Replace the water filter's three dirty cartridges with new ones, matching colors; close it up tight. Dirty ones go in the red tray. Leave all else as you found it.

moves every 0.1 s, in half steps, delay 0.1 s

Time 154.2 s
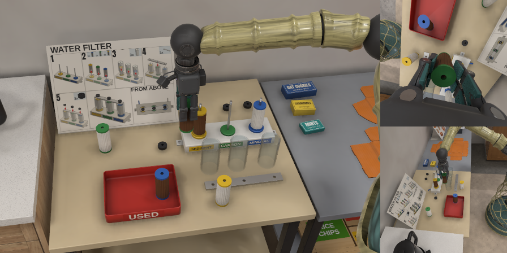C544 R499721494501600500484500599039e620649484

R423526427e424492496
R423526427e421492493
R424528428
R429542430
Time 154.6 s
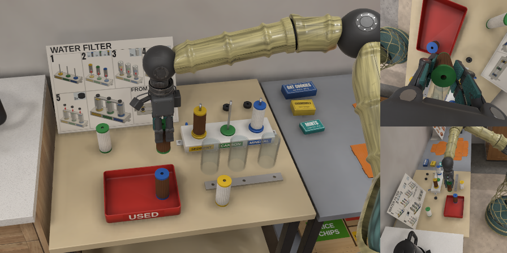C544 R482727478501600500484500599039e603647482

R436556438
R451572451
R466580467
R482572484
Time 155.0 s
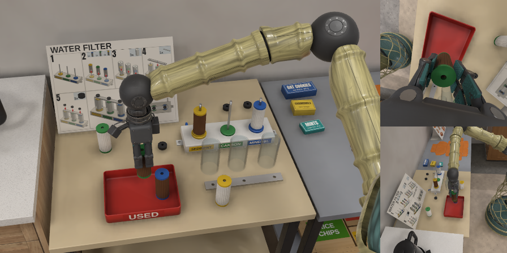C544 R469740466501600500484500599039e586648480

R494552496
R500524500
R502506499
hold
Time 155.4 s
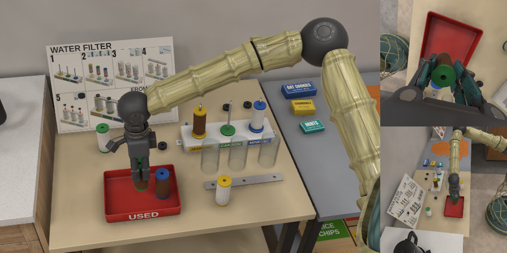C544 R468750465500600499484501599039e581652481

hold
hold
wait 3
R500522500
R501546502
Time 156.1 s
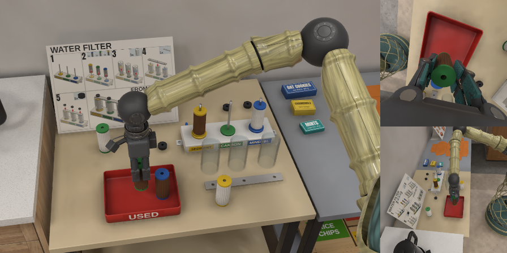C544 R468749465500600499484501599039e581652481

R501558502
R502552499
R502538499
R502524499
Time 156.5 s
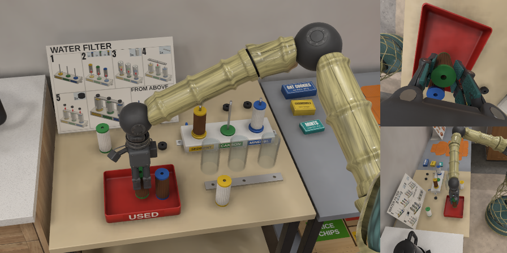C544 R468761465500600499484501599039e578657483

hold
hold
hold
R500502500500500500526
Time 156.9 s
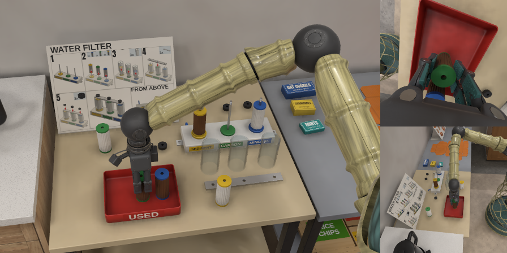C544 R468764466500600499484500599039e578658483

hold
hold
hold
R499498498
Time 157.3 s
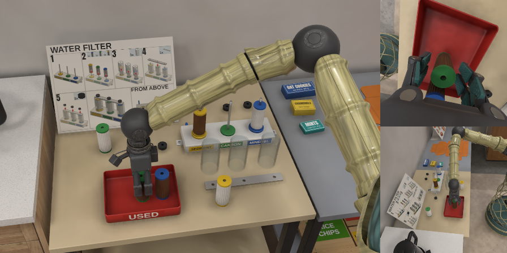C544 R468764466500600499484501599065e578658483

hold
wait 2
R500472500
R500444500
R495418504
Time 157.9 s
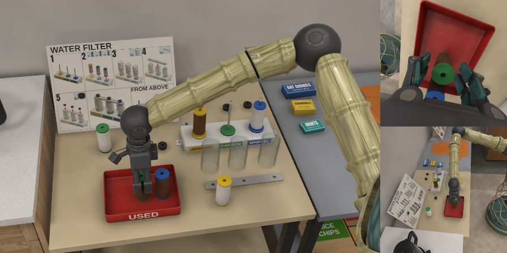C544 R468760466500600499484501599065e579657483

R488412514
R472428536
R454456561502500499500
R444488578
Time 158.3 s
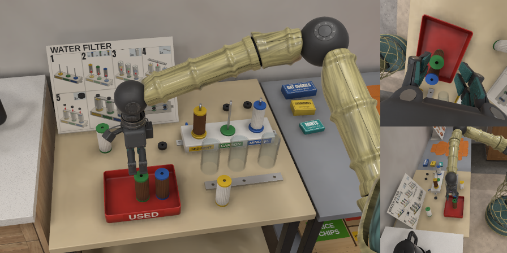C544 R464743471500600500484500599065e581652481

R441510582
R441520582
R441520582
R441520582
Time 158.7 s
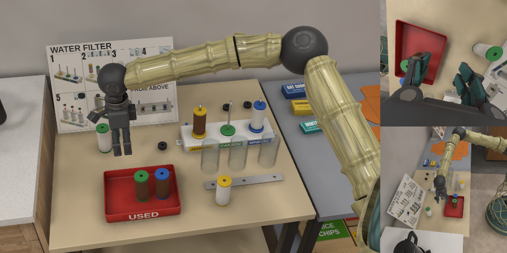C544 R450746492500600499484501599065e567660480

R441520580
R444520578
R446518573
R458514555
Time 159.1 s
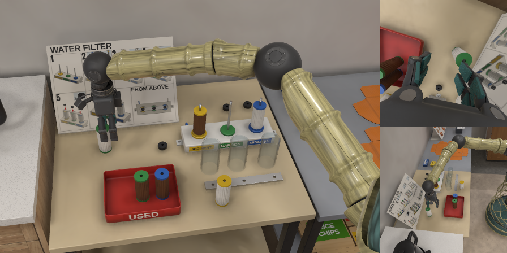C544 R439749507500600499484501599065e556668478

R472510536
R486504519
hold
hold
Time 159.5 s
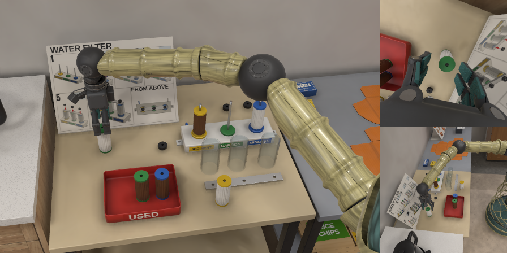C544 R434751514500600499484501599065e547674475

hold
hold
hold
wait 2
R499516507
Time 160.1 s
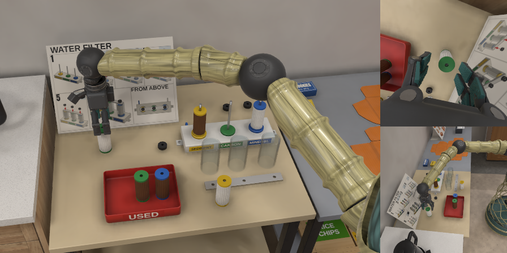C544 R434751514500600500484500599065e547674475

R497534514
R498550510
R499554503
R499546498
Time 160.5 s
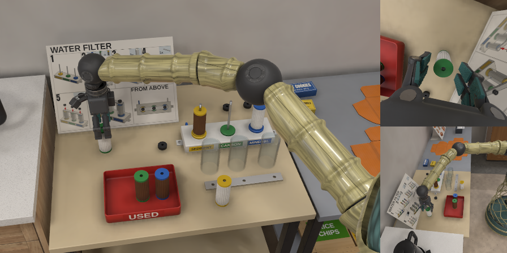C544 R434759516500600500484500599065e546678475

R499534498
R499518498
hold
R502498499
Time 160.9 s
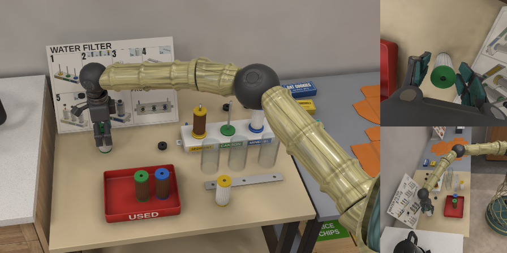C544 R434766516500600500484500599065e545682476

R502498499500500500463
hold
hold
R499500498
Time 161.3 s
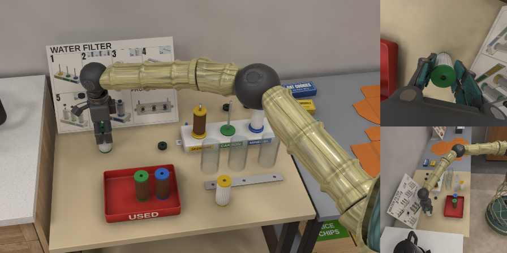C544 R434765516500600500484500599039e545682476

hold
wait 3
R499486498
R500468500
R507436501
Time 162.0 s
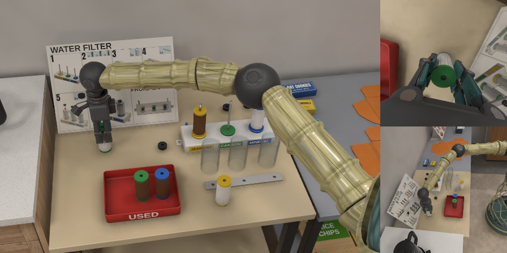C544 R434762516500600500484500599039e545681476

R516414502
R532404504
R548406505
R564418507
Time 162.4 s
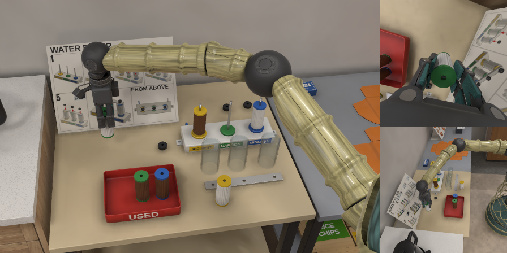C544 R439746517500600500484499599039e551673477

R576430511
R588444512e587452519
R595456514e594462521
R600462514e598472521
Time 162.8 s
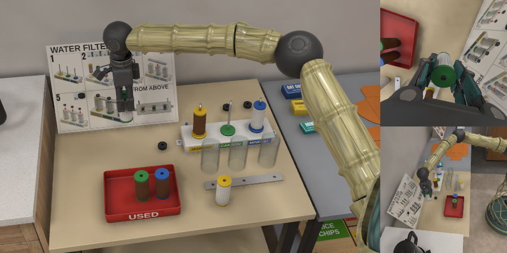C544 R459730519499600501484499599039e573659482

R601466513
R601468513
R600466514
R600466514
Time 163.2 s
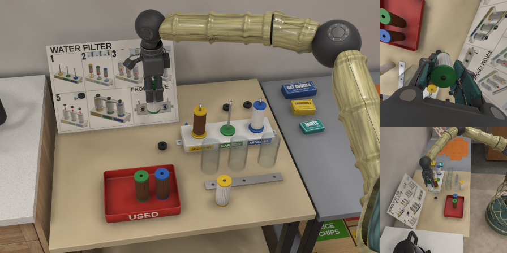C544 R478724522499600501484499599039e590656485

R600468514
R600468514
R600466514
R600466514
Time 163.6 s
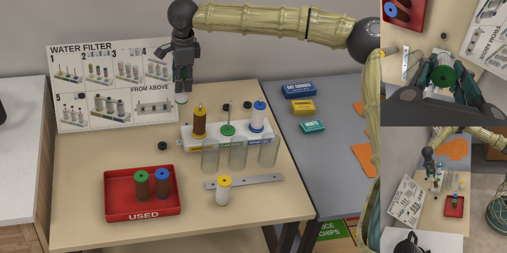C544 R503716526499600501484499599039e617654486

R600466514
R600466514
R600468514
R602474515
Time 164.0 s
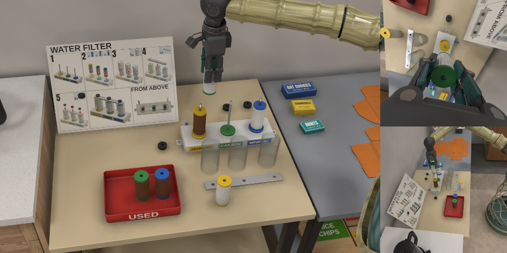C544 R525709529499600501484499599039e637657485

R600486514
R584520512
R562552508
R535558505
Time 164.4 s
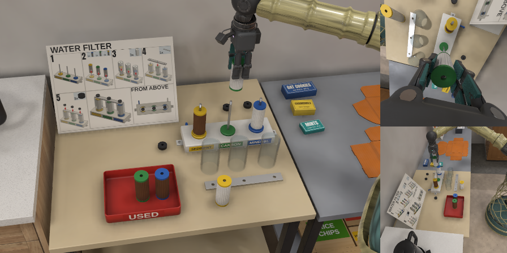C544 R543712532500600501484499599039e653665483

R513544501
R501522497
R498504496500500500500
hold
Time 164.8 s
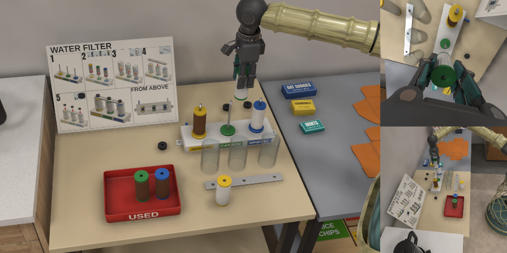C544 R545719532500600500484500599039e655668484

R499498498
hold
hold
hold
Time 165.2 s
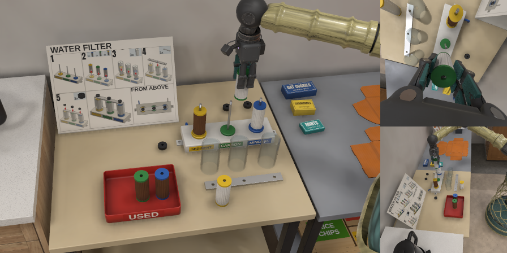C544 R545719532500600500484500599039e655668484

R498496496
hold
hold
R481502495
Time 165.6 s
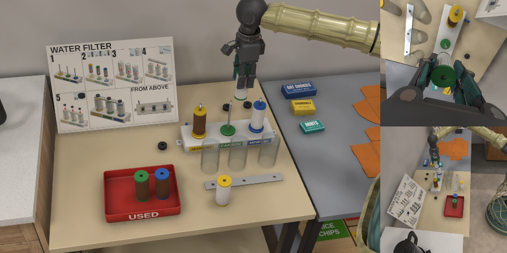C544 R545718532500600500484500599039e655668484

R462504492
R461508491
R473512492
R487506495
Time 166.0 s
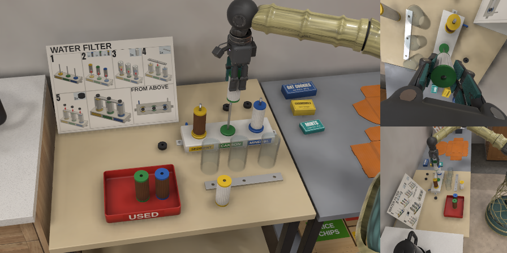C544 R538721531501600500484500599039e649665485

hold
hold
R499500498
R499502498
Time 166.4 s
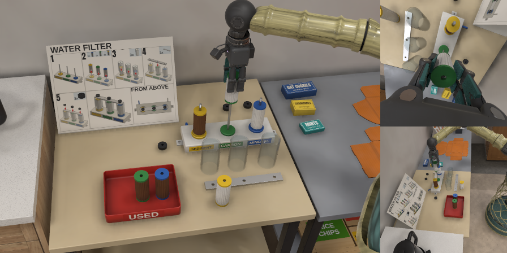C544 R537721531500600500484500599039e649665485

R500506500
R500508500
R499508498
R498506496
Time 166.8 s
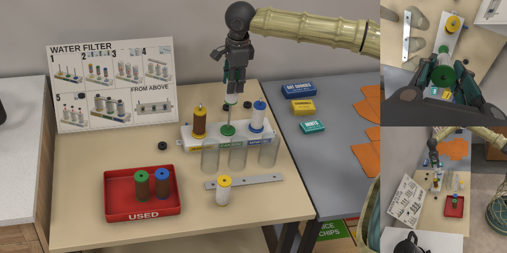C544 R537723531500600500484500599039e649666485

R498506496
R499508498
R501508497
R501508497
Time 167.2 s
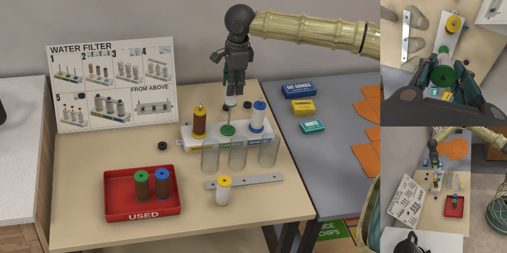C544 R537725531500600500484500599039e649666485

R499506498
R499506498
R499506498
hold
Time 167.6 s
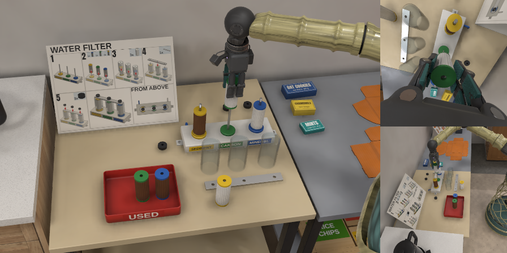C544 R537727531500600500484500599039e649667485

hold
hold
R499524498
R500554500
R500576500
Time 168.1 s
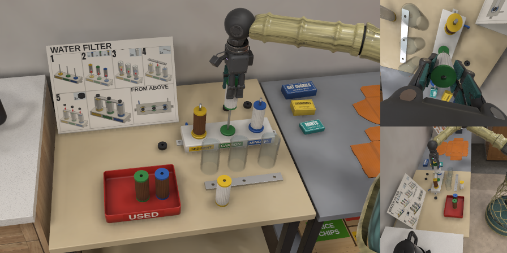C544 R537729531500600500484500599039e649668486

R502582499
R501576497
R501568497
R501550497
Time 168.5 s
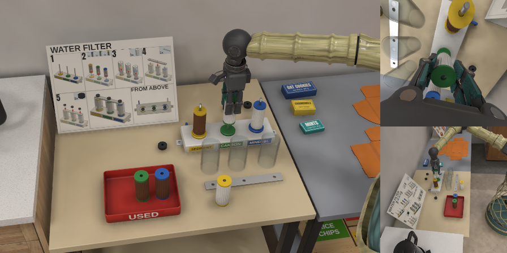C544 R537746531500600500484500599039e648672487

R501528497
R501510497
hold
hold
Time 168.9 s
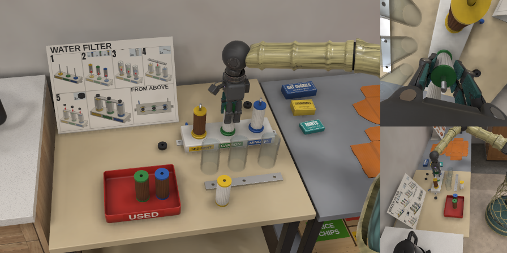C544 R537754531500600500484500599039e648674488

R500500500500500500527
hold
hold
hold
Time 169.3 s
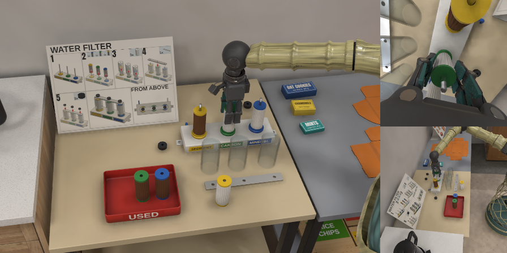C544 R538754531500600500484500599055e648674488

hold
hold
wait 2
R499474498
R499446498
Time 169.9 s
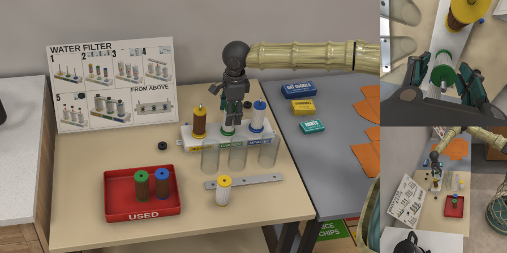C544 R538754531500600500484500599066e648674488

R499420498e507486495
R495408498
R483408496
R466416493
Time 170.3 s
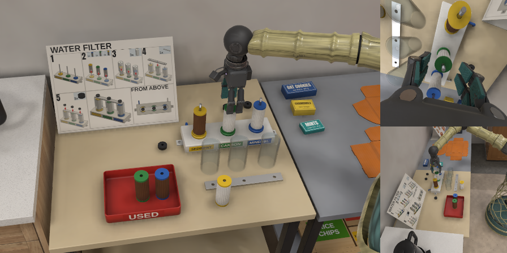C544 R537739531500600500484500599066e649671487

R445442489
R432468488
R432494488
R436512488
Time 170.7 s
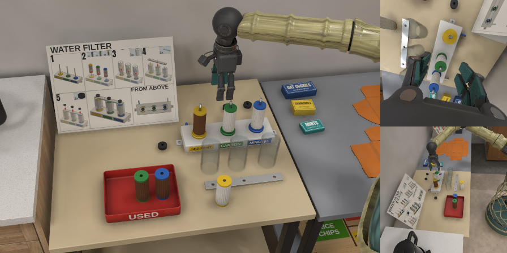C544 R525726529500600500484500599066e636662487

R443536490
R450556491
R469562494
R489560496
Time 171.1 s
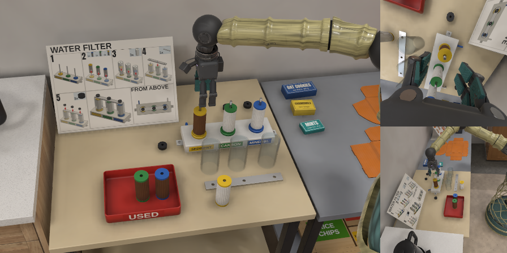C544 R514733527501600500484500599066e627662488

R501566497
R502574499
R499564498
R499542498
